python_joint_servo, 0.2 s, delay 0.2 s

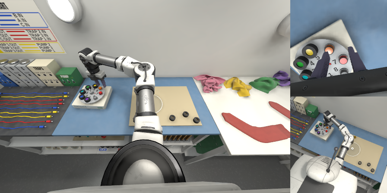R joints 8 96 -92 74 -84 90 -94, 780 300 112, 1 -1 -100, -34 -94 1, 43. Torso joints 633. Base. Head -2 50. Camera 247 -3 601, 64 -2 -76, -3 -100 0
arm.servo_j([0.133, 1.679, -1.603, 1.284, -1.468, 1.576, -1.645])
arm.gripper.move(0.043)
torso.move(0.633)
base.move(0.000, 0.000, 0.000)
head.move(-0.033, 0.870)

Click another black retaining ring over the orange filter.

arm.servo_j([0.437, 1.663, -1.574, 1.660, -1.479, 1.566, -1.644])
head.move(-0.032, 0.869)
